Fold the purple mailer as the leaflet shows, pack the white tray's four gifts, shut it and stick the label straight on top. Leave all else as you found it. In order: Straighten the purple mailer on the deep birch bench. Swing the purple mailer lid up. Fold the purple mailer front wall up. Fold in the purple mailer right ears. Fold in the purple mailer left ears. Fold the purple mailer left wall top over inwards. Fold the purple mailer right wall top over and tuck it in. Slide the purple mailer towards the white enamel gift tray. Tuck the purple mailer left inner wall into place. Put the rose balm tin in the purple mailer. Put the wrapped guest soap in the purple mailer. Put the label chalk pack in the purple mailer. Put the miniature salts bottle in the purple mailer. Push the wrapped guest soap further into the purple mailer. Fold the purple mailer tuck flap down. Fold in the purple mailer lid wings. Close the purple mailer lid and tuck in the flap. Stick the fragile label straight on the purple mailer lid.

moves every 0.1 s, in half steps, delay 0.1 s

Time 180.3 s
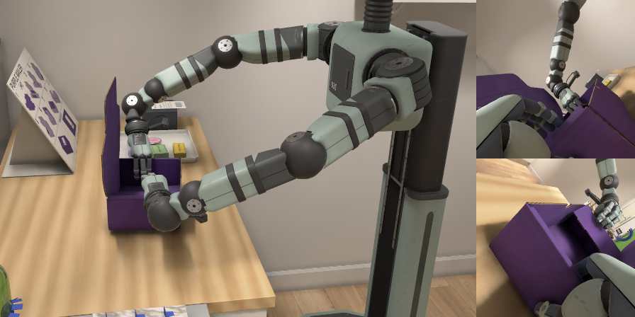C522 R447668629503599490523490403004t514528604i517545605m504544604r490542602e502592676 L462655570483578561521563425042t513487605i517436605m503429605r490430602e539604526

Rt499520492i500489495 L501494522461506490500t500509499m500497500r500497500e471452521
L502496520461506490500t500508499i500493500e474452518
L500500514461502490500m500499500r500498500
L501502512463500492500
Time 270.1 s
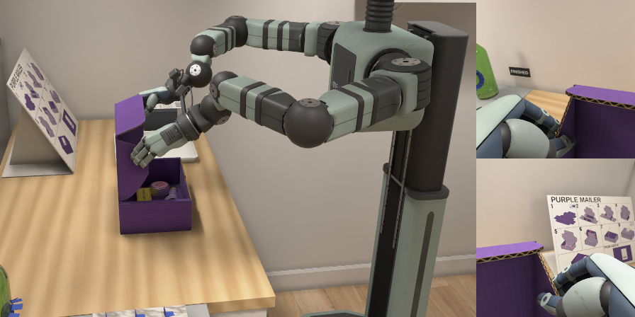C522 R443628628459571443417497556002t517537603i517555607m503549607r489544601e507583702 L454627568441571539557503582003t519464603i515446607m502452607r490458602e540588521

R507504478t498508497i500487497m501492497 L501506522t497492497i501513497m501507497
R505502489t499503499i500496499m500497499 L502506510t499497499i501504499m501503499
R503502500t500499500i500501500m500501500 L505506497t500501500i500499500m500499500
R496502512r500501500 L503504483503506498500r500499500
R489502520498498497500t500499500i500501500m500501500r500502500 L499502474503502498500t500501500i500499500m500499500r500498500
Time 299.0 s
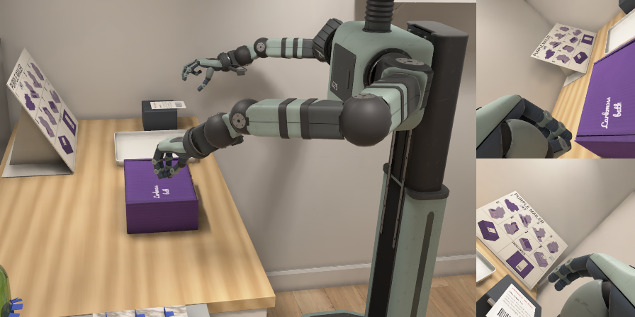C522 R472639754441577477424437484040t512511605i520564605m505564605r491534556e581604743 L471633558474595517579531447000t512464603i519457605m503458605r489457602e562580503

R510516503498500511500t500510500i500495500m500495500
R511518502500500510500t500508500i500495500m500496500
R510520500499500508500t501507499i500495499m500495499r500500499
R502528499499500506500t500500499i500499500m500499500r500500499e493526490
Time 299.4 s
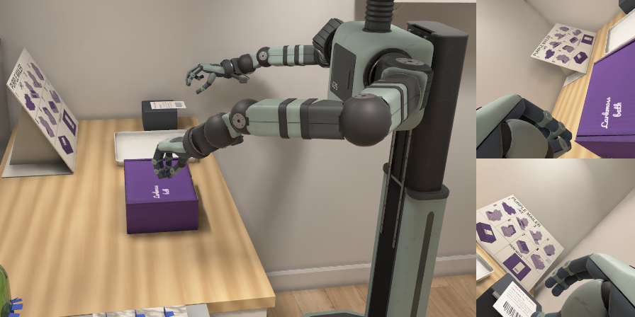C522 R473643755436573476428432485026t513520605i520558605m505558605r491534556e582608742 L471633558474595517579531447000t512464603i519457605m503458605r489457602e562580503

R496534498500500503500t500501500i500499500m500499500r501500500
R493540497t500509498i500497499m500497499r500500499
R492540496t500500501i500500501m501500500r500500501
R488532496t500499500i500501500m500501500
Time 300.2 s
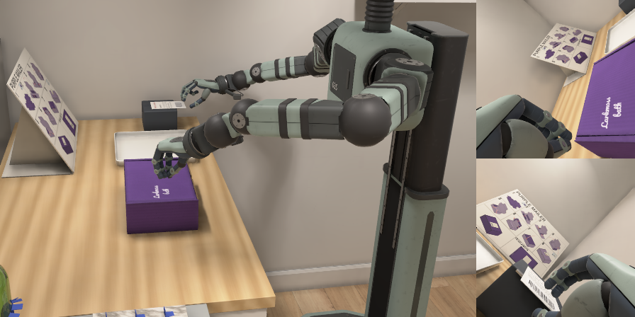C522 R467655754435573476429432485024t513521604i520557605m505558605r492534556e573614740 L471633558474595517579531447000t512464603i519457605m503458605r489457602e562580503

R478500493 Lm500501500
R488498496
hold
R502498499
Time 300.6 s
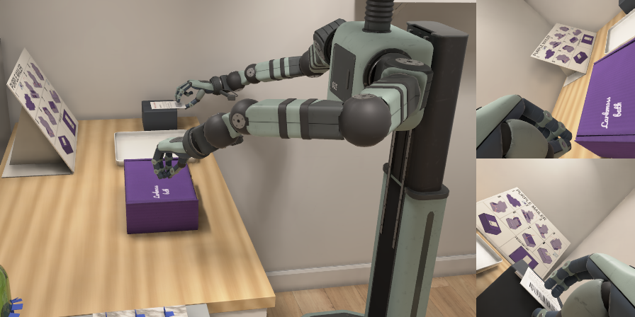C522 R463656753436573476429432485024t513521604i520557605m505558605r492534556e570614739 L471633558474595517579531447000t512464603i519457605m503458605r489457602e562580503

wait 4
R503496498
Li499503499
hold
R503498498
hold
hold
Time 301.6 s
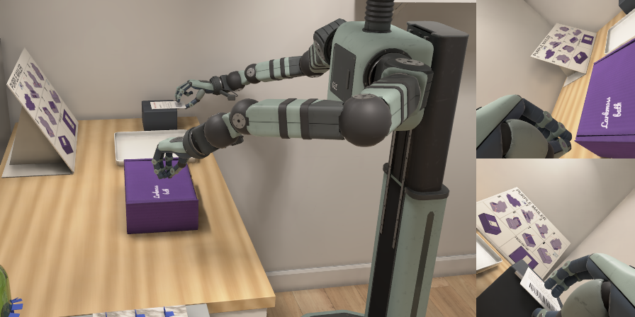C522 R463655753436573476429432485024t513521604i520557605m505558605r492534556e570614739 L471633558474595517579531447000t512464603i518458605m503458605r489457602e562580503

Rt500503500i500498500m500497500
Rt500505500i500496500m500496500
Rm500496500
Rt500504500i500496500m500496500
Rt500504500i500496500m500496500
Ri500496500m500496500
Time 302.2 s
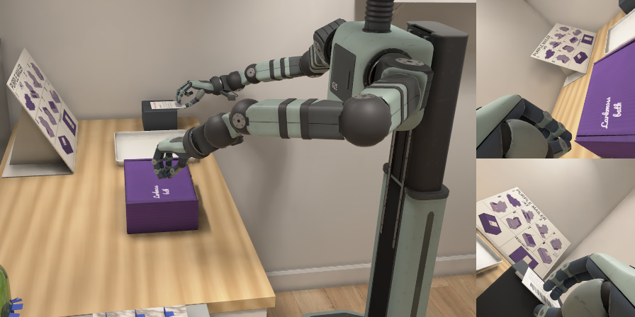C522 R463655753436573476429432485014t513526604i520553605m505553605r492534556e570614739 L471633558474595517579531447000t512464603i518458605m503458605r489457602e562580503

Rt500504500i500496500m500496500
Rt500504500i500496500m500496500
Rt500504500i500496500m500495500
Rt500504500i500496500m500499500
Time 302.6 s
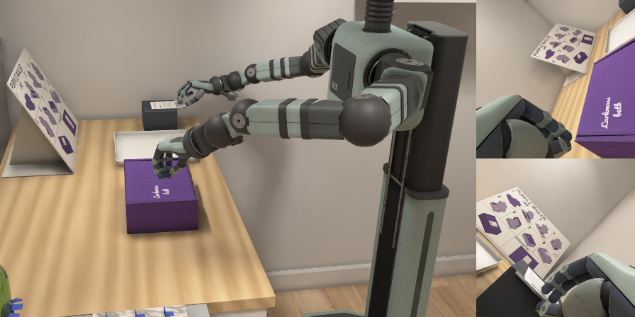C522 R463655753435573476429432485005t513530605i520547605m505548606r492534556e570614739 L471633558474595517579531447000t512464603i518458605m503458605r489457602e562580503

Rt500505500i500495500m500500499
Rt500500499i500495500 Li500502499
Rt500505498i499498499m500496499r500500499
Rt501509497i499497498m500495499r500500497
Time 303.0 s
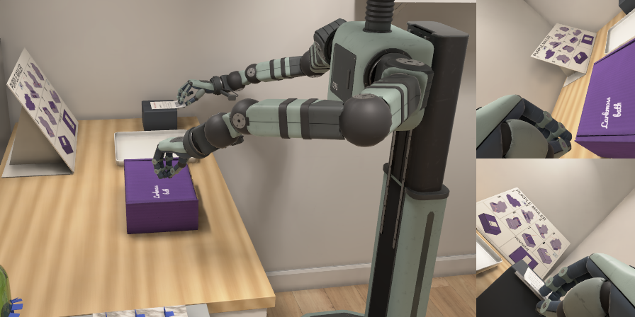C522 R463655753435572476429432485004t513530605i520545606m505548605r492534556e570614739 L471633558474595517579531447000t512464603i518458605m503458605r489457602e562580503

Ri499499498
hold
Rt500507498i499497499r500500498
Rt500506498r500500498
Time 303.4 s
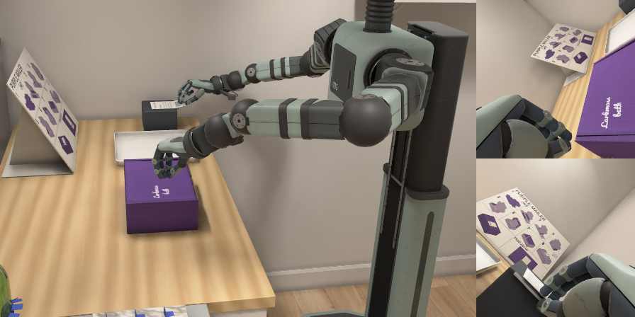C522 R463655753435572476429431485001t513533604i520545605m505547605r492534552e570614739 L471633558474595517579531447000t512464603i519458605m503458605r489457602e562580503

Rr500500498
R503496498r500500498
R503484498
R506470498m500495498r500501498
R512454499
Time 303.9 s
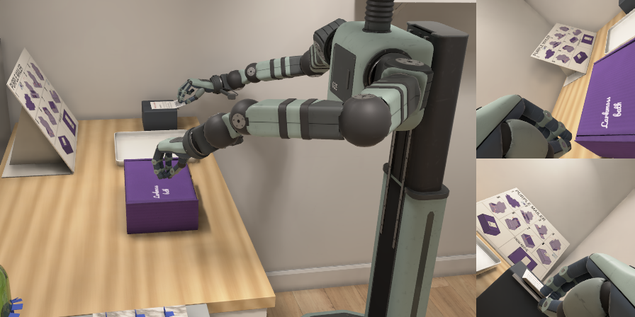C522 R463652753436573476429432485000t513534604i520545605m505546605r492534550e572613740 L471633558474595517579531447000t512464603i519458605m503458605r489457602e562580503

R517442500
R517432500i499497499r500501499e525480507
R514424500
R509412499
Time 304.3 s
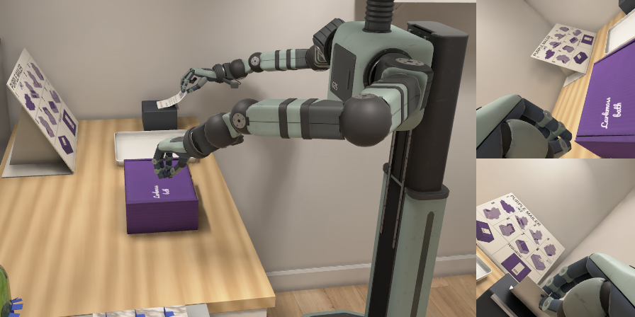C522 R466641753435573476429432485000t513535604i519545605m506545605r492535548e577608742 L471633558474595517579531447000t512464603i519458605m503458605r489457602e562580503

R494414475
R478428435500500497500 Lt501497500
R467450401e493500500
R461474378500500497500e479510498
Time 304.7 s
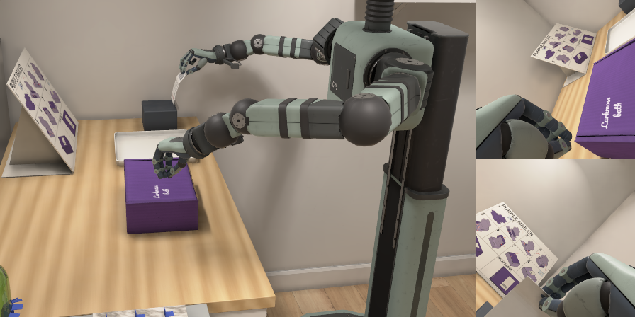C522 R462624742437574476427433485000t513535604i519545605m506545605r492536548e578605743 L471633558474595517579531447000t512464604i519457605m503458605r489457602e562580503

R458486368500500497500
R457490366502500496500
R458492368502500496500
R459492365500500497500
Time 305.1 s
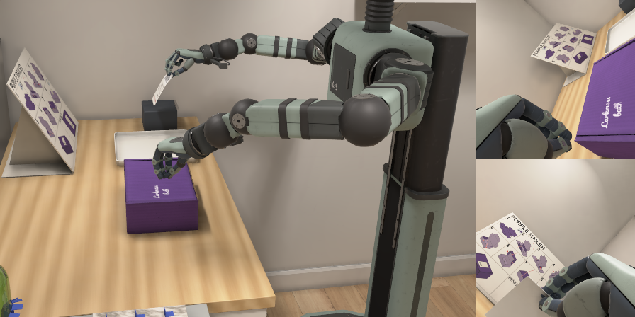C522 R453622714439576477425435485000t513535604i519545605m506545605r492536548e569602744 L471633558474595517579531447000t512464604i519457605m503458605r489457602e562580503

R466492375500500497500e416428503
R476492397500500497500t501503499m499497498e416398498
R483494414
R491498404499500498500
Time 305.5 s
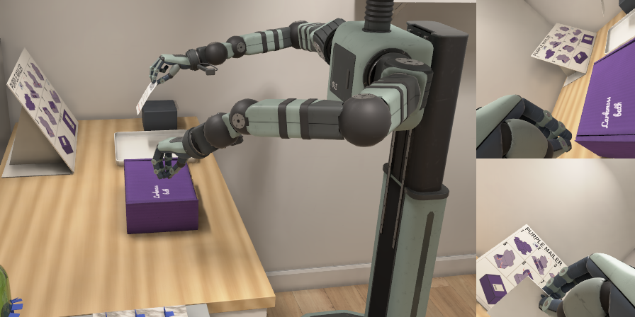C522 R446621693440577478424437485000t513535604i519544605m505544604r492536548e552582743 L471633558474595517579531447000t512464604i519457605m503458605r489457602e562580503

R496496383497502500500
R508498362497502502500
R520500359496502505500
R531500360495502506500 L496500505
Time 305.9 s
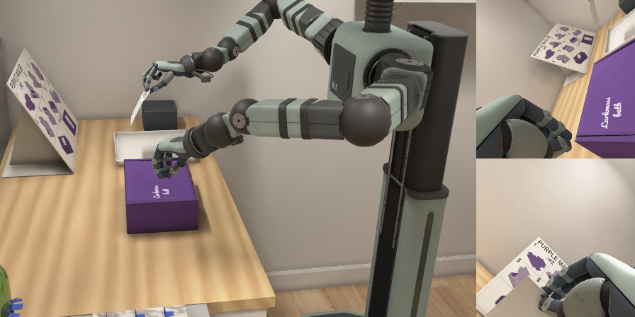C522 R446621664439576477425435487000t513534604i519544605m505544604r492536548e530565729 L471633558474595517579531447000t512464604i519457605m503458605r489457602e562580503

R542500365495502506500 L483504517
R546500367495504506500 L468510527
R544500368493504507500 L463512531t500498499
R544502368493504507500 L465512530
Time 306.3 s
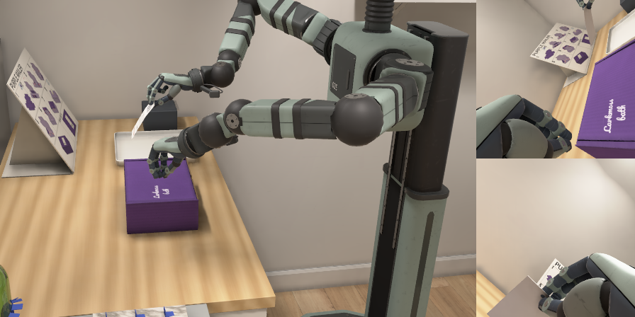C522 R454621639436572475427432491000t513534604i519544605m505544604r492536548e512563707 L466634562474595517579531447000t512464604i519457605m503458605r489457602e556581506

R547502369494504509500 L465510530
R547500369494504509500 L465510530
R549500368495504506500 L465510530498502501500
R539502396496502505500e480548406 L473508524
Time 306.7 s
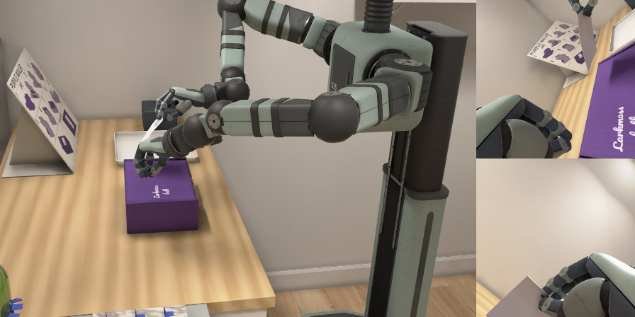C522 R464621606431567474431428498000t513534604i519544605m505544604r492536548e502568679 L457637568474595517579531447000t512464604i519457605m503458605r489457602e547582513

R522500448498500504500 L487502516
hold
R502496503498500501500
hold
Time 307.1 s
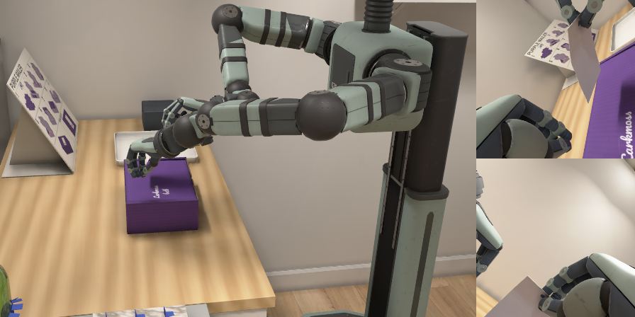C522 R467621599430566473432427498000t513534604i519544605m505544604r492536548e502570672 L455638570474595517578531446000t512464604i519457605m503458605r489457602e545582515

R497512502503496500500
R490538502510490503500
R487552502513488505500
R488548501511490505500
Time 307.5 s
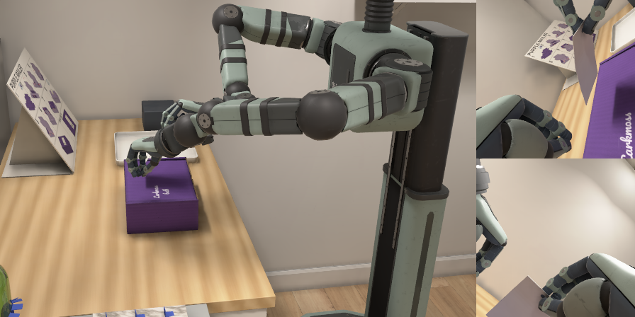C522 R465626600430566473433426492000t513534604i519544605m505544604r492536548e502569669 L455638570474595517578531446000t512464604i519457605m503458605r489457602e545582515

R497540502507494503500
R507534503504498499500
R515532504
R519532506500500497500 L501498502
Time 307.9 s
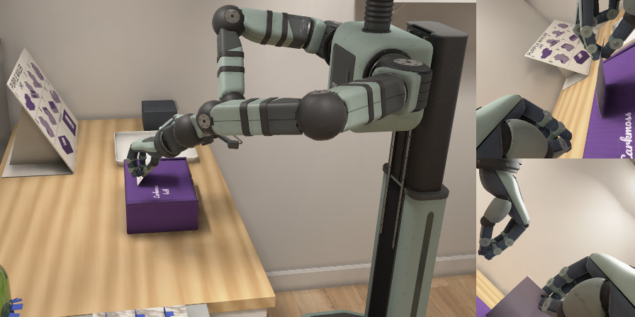C522 R464635599430566474435426486000t513534604i519544605m505544604r492536548e502571663 L455638570474595517578531446000t512464604i519457605m503458605r489457602e545582515

R522532507499500496500 L502500506
R522534507499500496500 L504506519
R522534507500500497500e500514490 L505510531e486514512
R519534506500500497500e502520479 L503510535e486516515
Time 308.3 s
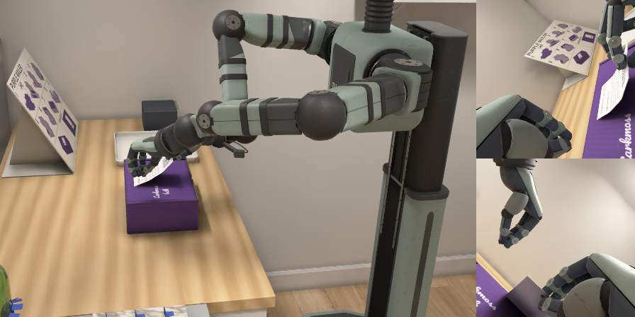C522 R469643600432568474433427486000t513534604i519544605m505544604r492536548e503573659 L455639573474595517578531446000t512464604i519457605m503458605r489457602e544583516

R519534506500500497500 L503510535
R518536505 L504510534
R515528504500500497500 L505508528t501497499
hold
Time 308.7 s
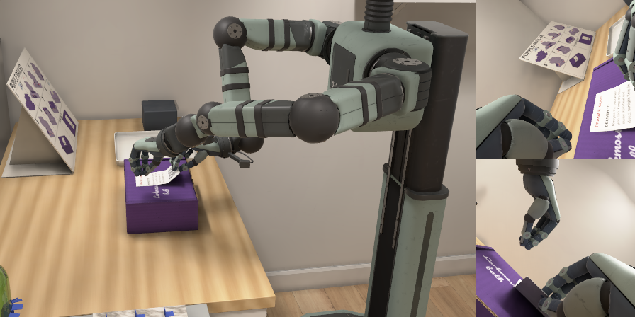C522 R472650601433569474432428486000t512534604i519544605m505544604r492536548e504577653 L455641579474595517578531446000t512464604i519457605m503458605r489457602e542585518

R504502502500500500500
R504498502
hold
L500504514
